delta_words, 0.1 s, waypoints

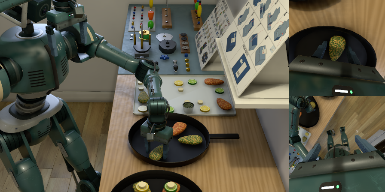R -237 539 1161, 0 100 0, -65 0 -76, 110. L 40 991 1182, 0 100 -1, -87 1 50, 61. Base. Camera 1014, 0 53 85, 100 1 0

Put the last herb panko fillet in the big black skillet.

R right 1 down 1 L up 8 ccw 1 B500500500
